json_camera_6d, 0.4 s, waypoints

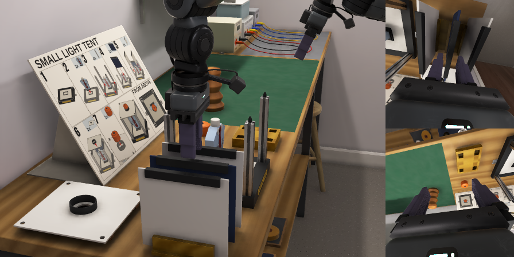R 326 -231 1515, -35 83 43, -29 34 -89, 94. L -3 37 987, 1 92 39, -30 38 -88, 30. Base. Camera 606, -1 -93 -36
{"right": {"position": [0.326, -0.231, 1.515], "rotation": [0.888, 0.443, -0.124, -0.294, 0.339, -0.894], "gripper": 0.094}, "left": {"position": [-0.003, 0.037, 0.987], "rotation": [0.954, 0.105, -0.280, -0.299, 0.377, -0.877], "gripper": 0.030}, "base": [0.000, 0.000, 0.000]}

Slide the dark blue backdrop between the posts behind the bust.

{"right": {"position": [0.326, -0.231, 1.515], "rotation": [0.887, 0.444, -0.124, -0.294, 0.338, -0.894], "gripper": 0.094}, "left": {"position": [-0.001, 0.087, 1.008], "rotation": [0.954, 0.103, -0.281, -0.299, 0.378, -0.876], "gripper": 0.031}, "base": [0.000, 0.000, 0.000]}
